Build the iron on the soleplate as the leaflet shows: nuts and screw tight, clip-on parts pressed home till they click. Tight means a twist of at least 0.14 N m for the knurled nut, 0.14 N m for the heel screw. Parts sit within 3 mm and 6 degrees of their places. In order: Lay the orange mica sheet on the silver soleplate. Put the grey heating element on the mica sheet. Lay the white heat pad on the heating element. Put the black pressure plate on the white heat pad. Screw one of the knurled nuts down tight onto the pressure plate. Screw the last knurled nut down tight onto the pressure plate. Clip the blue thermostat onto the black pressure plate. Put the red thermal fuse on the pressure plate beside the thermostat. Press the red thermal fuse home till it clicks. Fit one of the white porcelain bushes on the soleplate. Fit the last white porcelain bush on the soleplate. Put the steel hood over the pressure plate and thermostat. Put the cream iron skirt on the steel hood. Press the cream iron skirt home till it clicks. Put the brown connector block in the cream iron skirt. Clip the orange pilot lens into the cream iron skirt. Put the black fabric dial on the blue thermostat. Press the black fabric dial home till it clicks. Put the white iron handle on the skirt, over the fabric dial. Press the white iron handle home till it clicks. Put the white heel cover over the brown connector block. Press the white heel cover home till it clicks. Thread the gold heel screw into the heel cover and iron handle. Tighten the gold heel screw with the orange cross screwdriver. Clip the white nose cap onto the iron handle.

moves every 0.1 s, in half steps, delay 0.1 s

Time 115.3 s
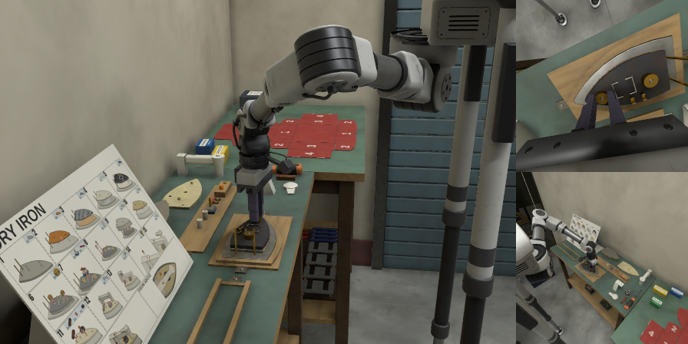C520 R497633541501600500466500406021e528529469

R498496500
hold
hold
R500496500500502500510
R500496500500502500506
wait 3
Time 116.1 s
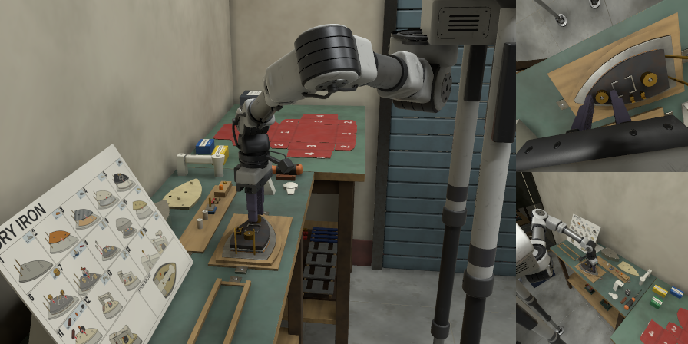C520 R497632541501600500466500406030e528529469

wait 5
R500502500
hold
hold
hold
R495480505
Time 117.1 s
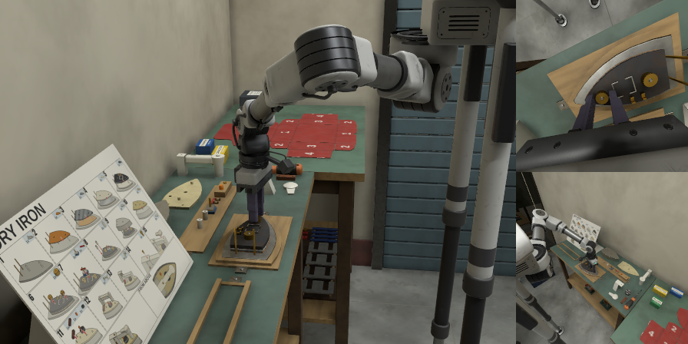C520 R497632541501600500466500406027e528529469

R488460510500494500500e505502495
R475462522500464500500e493518497
R465478532500430500508e474522515
R455490542500408500500
R448492550500402500500
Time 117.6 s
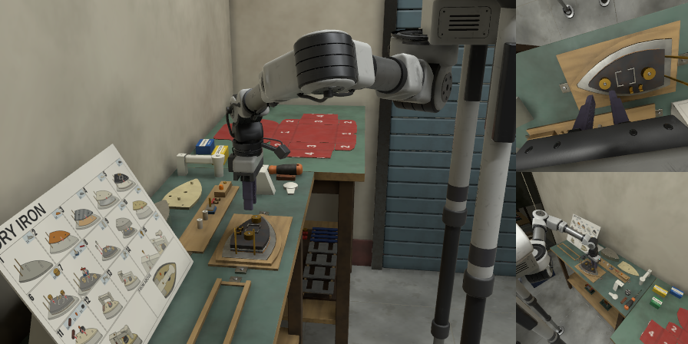C520 R493626545501600500489500401027e526531470

R444492552500402500500
R444494552500402500500
R444494552500402500500
R446494552500402502500
R450494549500406502500
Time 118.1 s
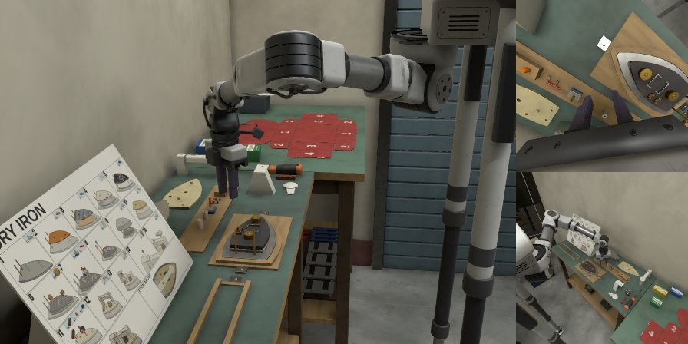C520 R479624558501600500569499427035e514532482

R455498542500414500500
R463506533502432500500
R472514525502452500500
R484520515500476502500
R493522507
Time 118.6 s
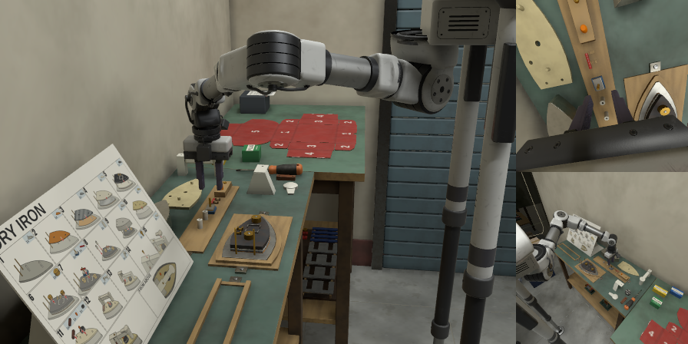C520 R468625568501600500599499486035e507533493

R498514500
R500506500500500500500
hold
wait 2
R500516498
R500532498
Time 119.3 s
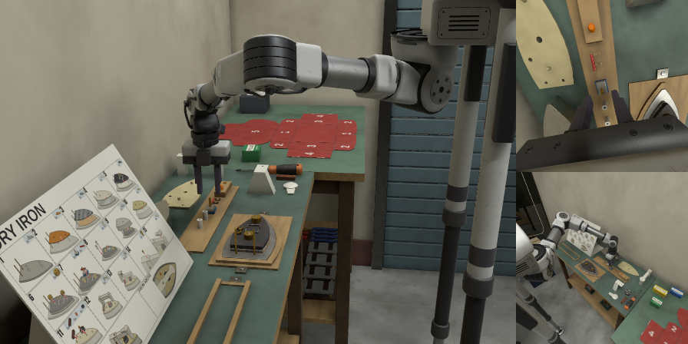C520 R467628569501600500599499490035e506535495

R502542498
R502542500
R500534498500498500500
R500524500
R500512498
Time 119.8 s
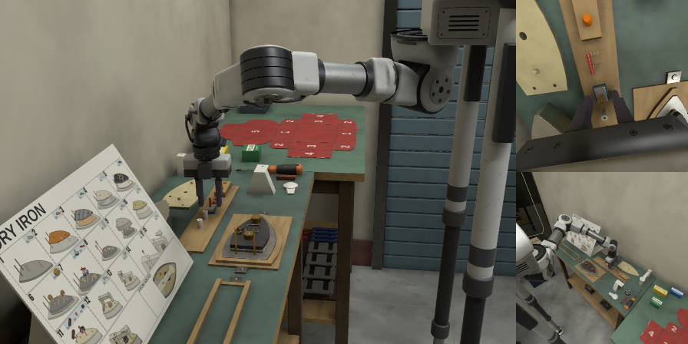C520 R468637569501600500599499490035e504540496

hold
hold
R500500500500500500473
hold
hold
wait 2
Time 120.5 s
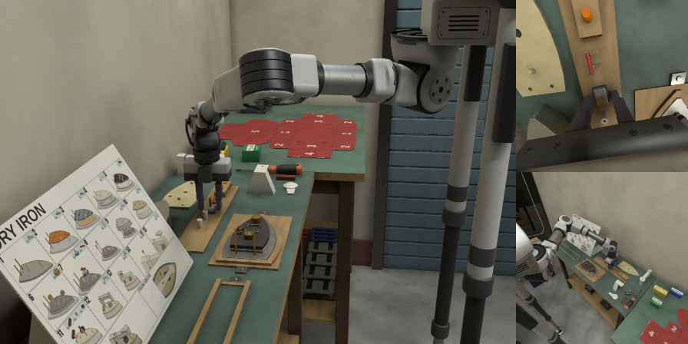C520 R468639568501600500600499490035e504541496

hold
hold
hold
R502480498
R508458488
R524446465500502500500
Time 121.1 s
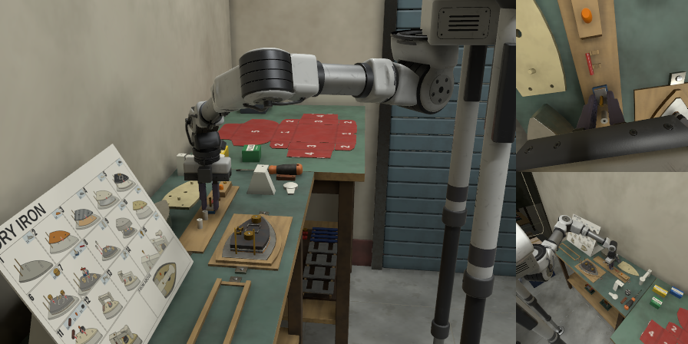C520 R468638568501600500600499490019e504540495

R543450442500504500500
R554462424500506500500
R559476417
R562486414500506498500
R564490414500506498500e577502416
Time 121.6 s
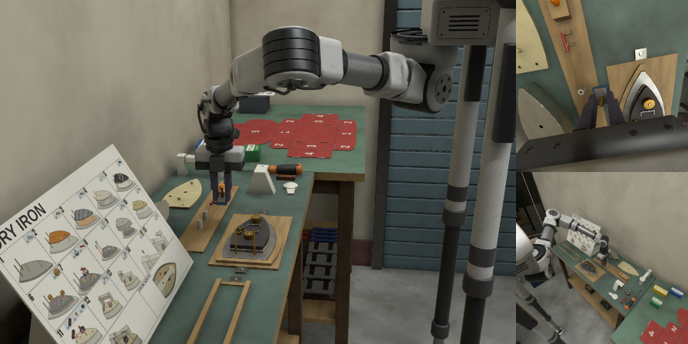C520 R478627553500600500599500487019e516529481

R561490416500506498500e580506421
R555492421e578498436
R546502435500504500500
R535514453
R518522473
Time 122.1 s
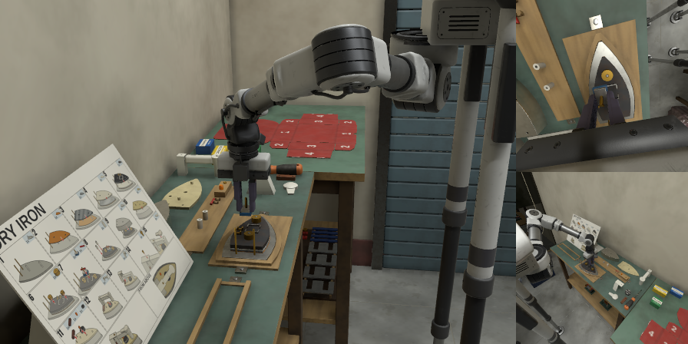C520 R493625533500600501599500483019e536528463

R506520489
R502514498
hold
hold
hold
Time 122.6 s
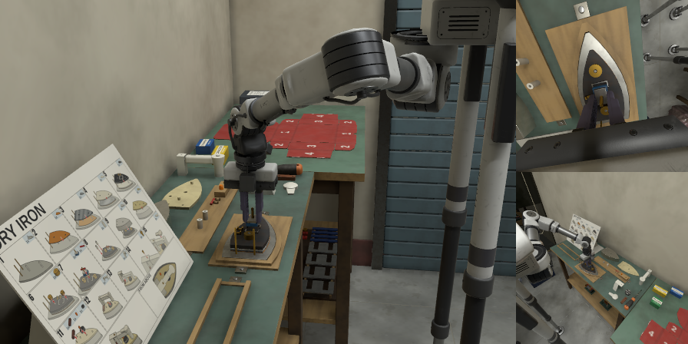C520 R495629530501600501598499482019e538530461

hold
R498506500
R498514500498500500500
R500516500
R500514500
R500512500
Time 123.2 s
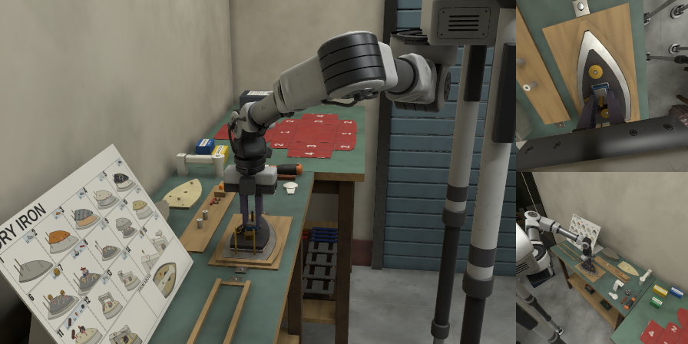C520 R495631530501600500598499482019e537531462

R500512500
R500514500
R500520500
R500526500
R500530500
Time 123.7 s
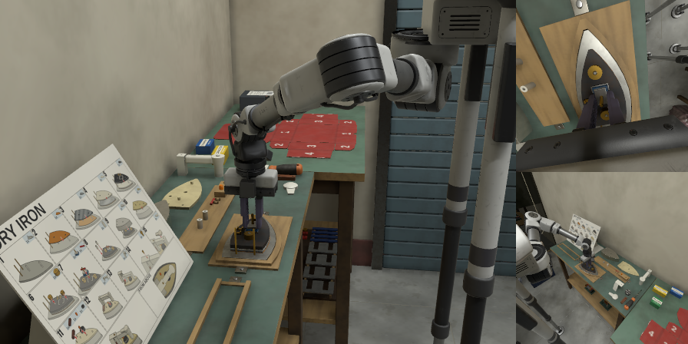C520 R495632530500600500598500482019e536532462

hold
hold
R500520500
R500512500
R500504500
R500498500
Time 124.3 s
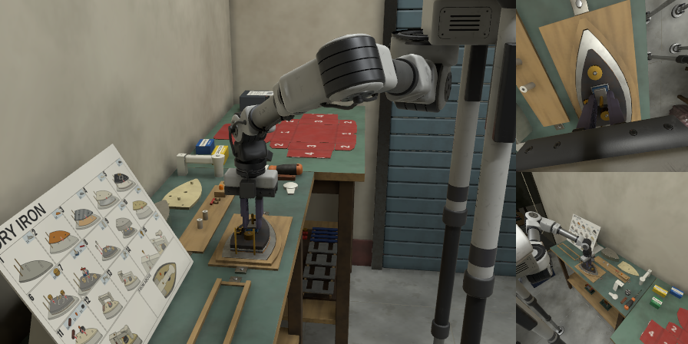C520 R495633530500600499598500482019e536532462

R500496500
hold
hold
R500500500500500500500
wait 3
R500498500500500500510
hold
R500496500502500498500
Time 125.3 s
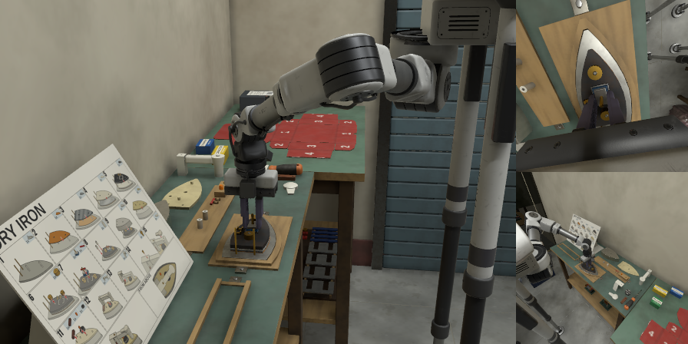C520 R495633530500600499598500482019e536532462

hold
hold
hold
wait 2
R500476500
R497454505
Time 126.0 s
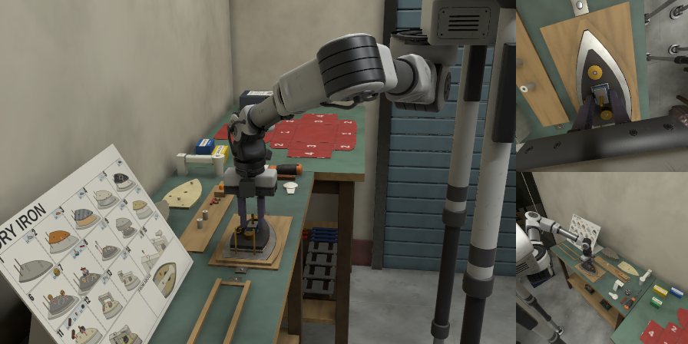C520 R495632530501600500598499482029e537532462

R486444525496500501500e491494508
R474454547492500501490e459512523
R458480572488498502500
R448506586486498502500
R445520595486498502500
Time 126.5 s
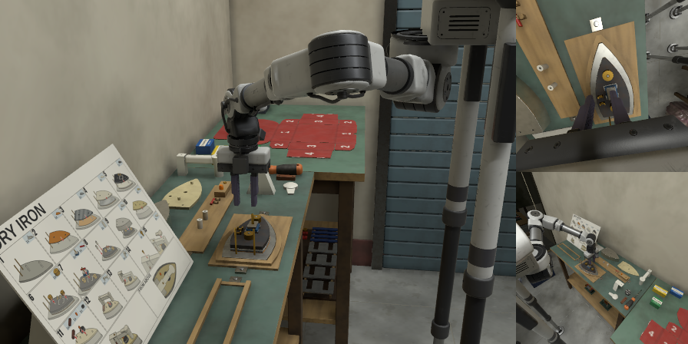C520 R490622538500600495598499483026e530530467

R445522595487500504500
R446520597487500504500
R445520595487498504500
R447520590486498502500
R451522583486498502500
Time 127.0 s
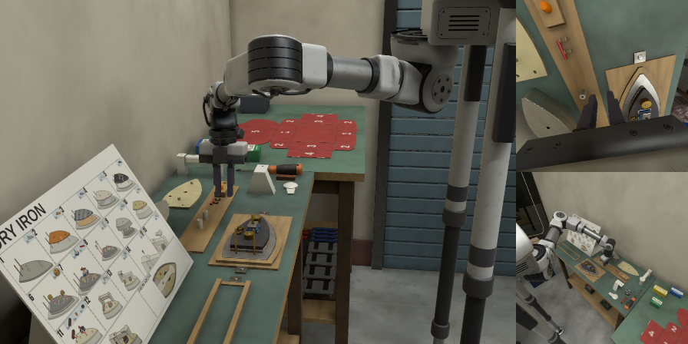C520 R476627562498598483599499484019e506535494

R461526570490500504500
R472530549492500503500
R484528527
R494524511
R498514500
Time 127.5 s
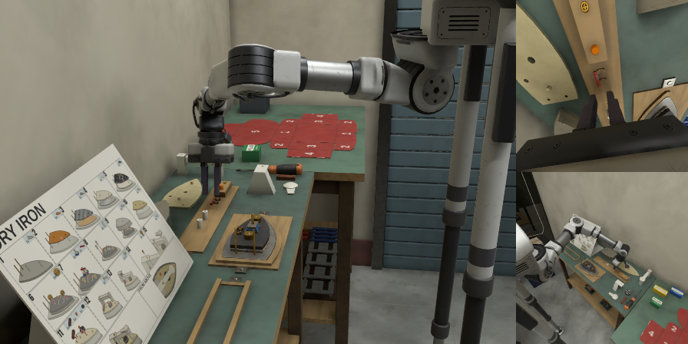C520 R467634578497596474599499485019e497542515

hold
hold
R500500500
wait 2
R500512500
R498522500
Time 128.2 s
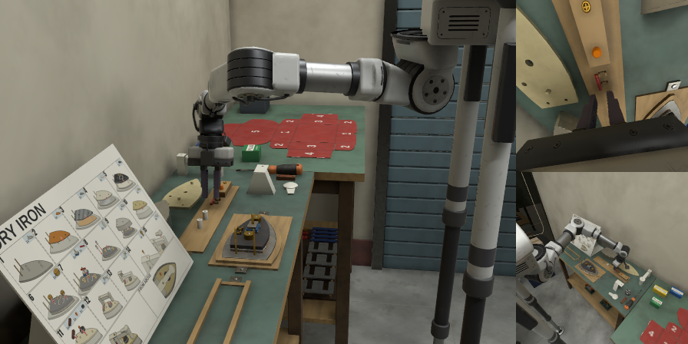C520 R467636578496597474599500485019e497543515

R498524500
R500518500
hold
hold
R498500500
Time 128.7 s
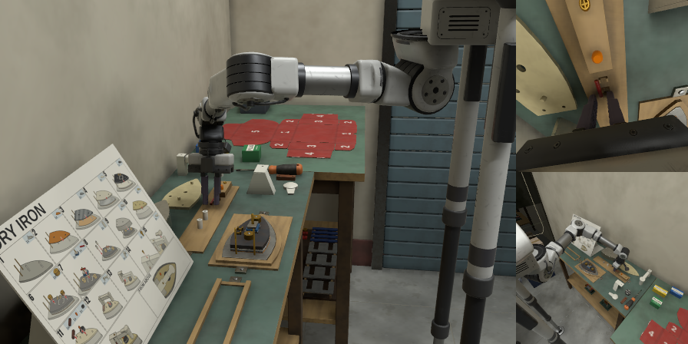C520 R467640578496597474599500485019e496545516

R498500500500500500481
hold
hold
hold
hold
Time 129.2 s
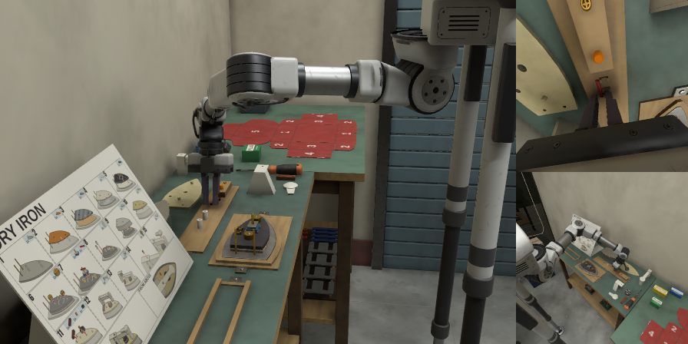C520 R467640578496597474599500485008e496545516

hold
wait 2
R501480496
R504460489
R515454459
R526464428
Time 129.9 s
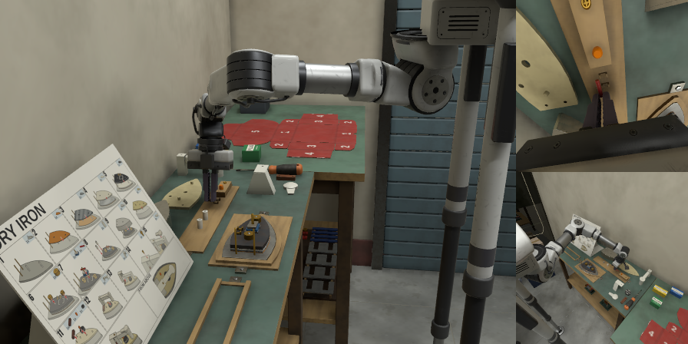C520 R467636577496597474599500485006e497543514

R533476407
R536482402500502498500
R537484398
R537484398
R537484398498500500500
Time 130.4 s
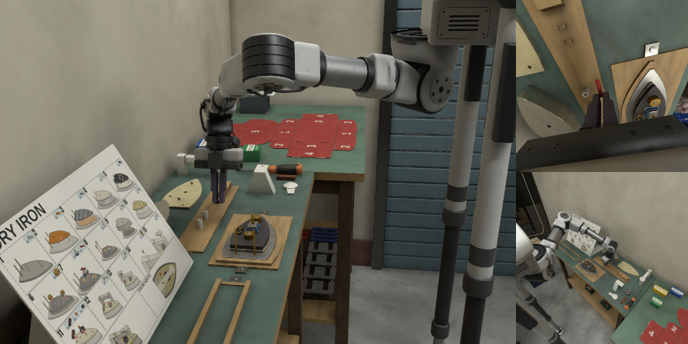C520 R475629555496597475599500484006e506534494

R538486400498502500500
R536486404e569494417
R533488411e571514417
R526500427e558514437
R519512446
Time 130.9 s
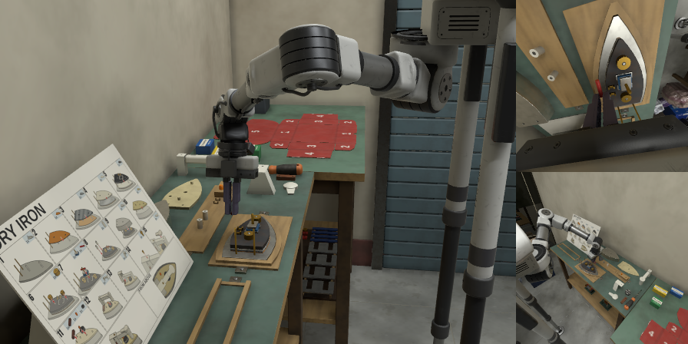C520 R484626531496597474598500483006e524530473

R511520470
R506520487
R502514498
R500506502500502500500
hold
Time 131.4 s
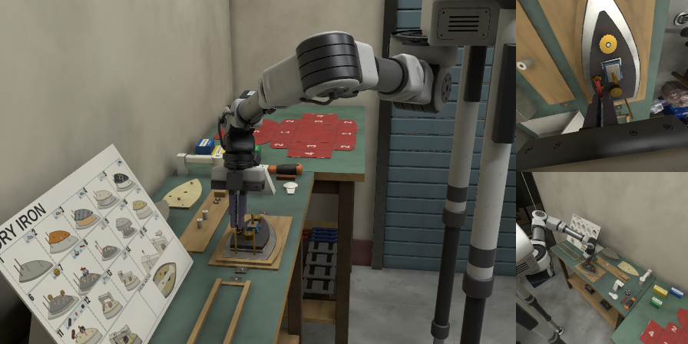C520 R487629523496597474598500483006e529531468

hold
hold
R498504500500498500500
R496510501
R498512500
R500510498
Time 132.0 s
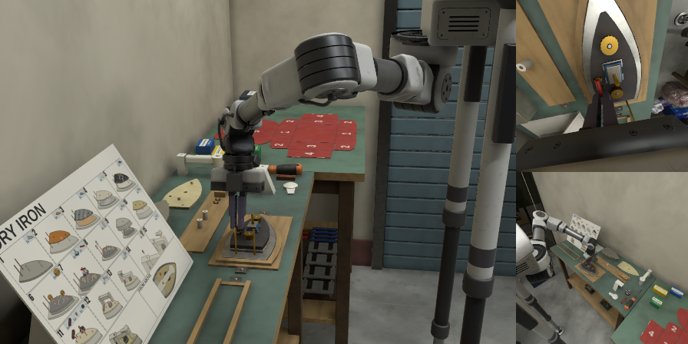C520 R487630523496597474598499483006e528532468

R500506498
hold
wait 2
R500500500500500500510
R500500500500500500507
hold
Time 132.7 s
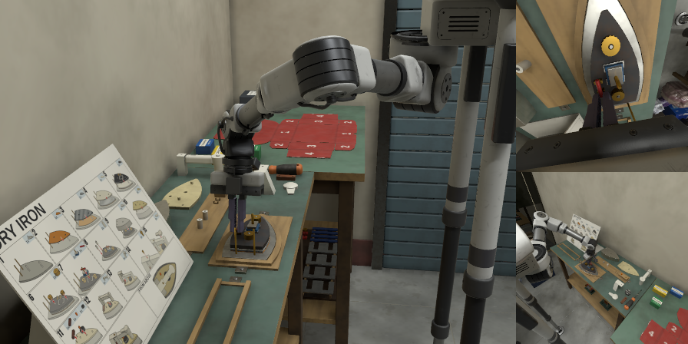C520 R487632523496597474598500483006e528533468

hold
hold
hold
R500494502502500500500
R501484504506500499500
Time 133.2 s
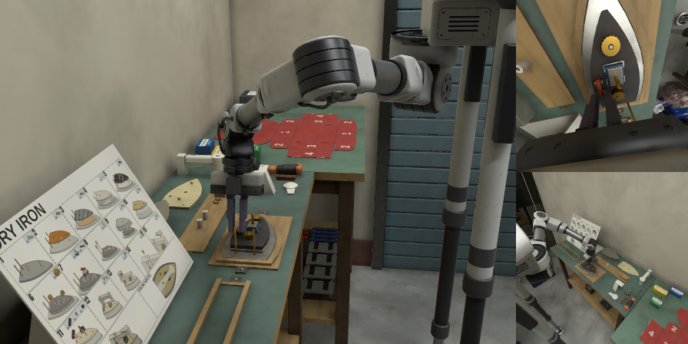C520 R487632523496597474598499483013e528533468

R502482510516500497500
R505490517530500495500
R504498522534498494500
R503502518530498495500
R502502512520500497500
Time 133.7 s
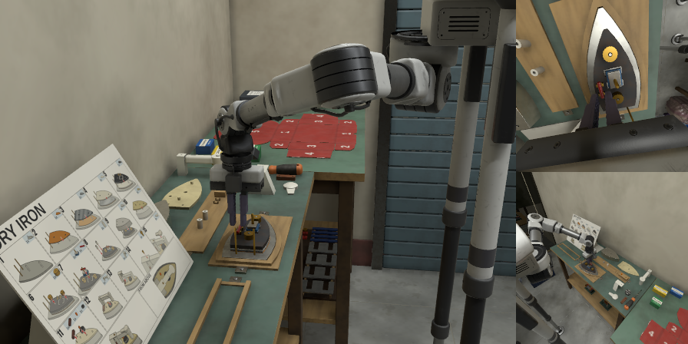C520 R487629527499600493599499483013e534535462

R501500506
R500498502504500499500
R500500502
R500500500500500500494
hold
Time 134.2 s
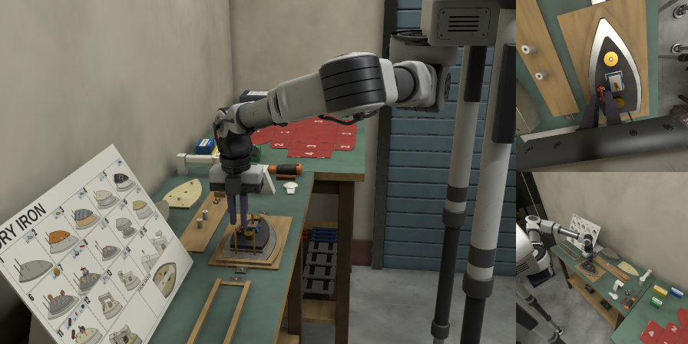C520 R488629528501600501599499483013e537538460

hold
hold
R500506500
R500516500
R500522500
